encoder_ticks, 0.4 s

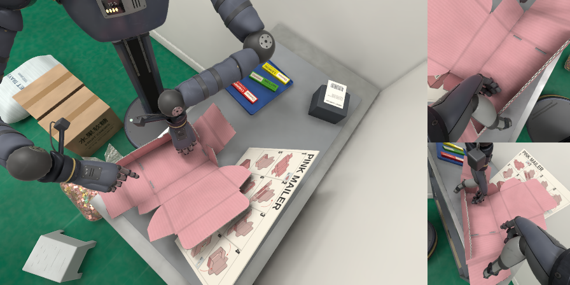R joints 32 50 -31 106 78 -72 -23, 490 -213 968, -6 4 -100, 53 85 0, 71, tips 15 -12 123, 15 104 124, 6 43 75, -10 40 66, -21 39 60. L joints 65 20 -90 102 53 -86 79, 427 3 888, -41 6 -91, -91 6 41, 65, tips 15 -2 124, 20 -80 125, 4 -83 125, -12 -83 122, -28 -85 109. Torso joints 769. Camera 716 -47 1617, -28 21 -94, 44 90 7
2407,2618,1691,3257,2933,1228,1784,71,15,-12,123,15,104,124,6,43,75,-10,40,66,-21,39,60,2791,2270,1020,3204,2650,1073,2943,65,15,-2,124,20,-80,125,4,-83,125,-12,-83,122,-28,-85,109,769

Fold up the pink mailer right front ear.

2371,2637,1712,3286,2938,1259,1836,59,15,-1,124,15,92,125,6,43,75,-10,40,66,-21,39,60,2782,2265,1014,3187,2662,1076,2932,70,15,-3,125,21,-87,126,4,-88,126,-12,-83,122,-28,-85,109,768
